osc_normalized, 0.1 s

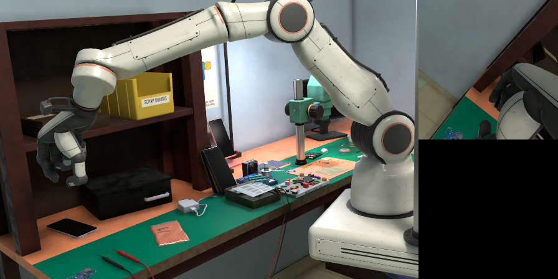R 673 418 227, 3 0 -100, 98 -17 3, 25, tips 23 34 154, 24 99 156, 9 62 105, -14 57 94, -31 55 85. Camera -201 1183 560, 52 -83 -22, -86 -51 -8

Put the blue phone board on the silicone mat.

[0.001, 0.001, -0.070, 0.000, 0.000, 0.000, 0.63, 0.000, 0.000, 0.000, 0.000, 0.000, 0.000, 0.000, 0.000, 0.000, 0.000, 0.000, 0.000, 0.000, 0.000, 0.000]
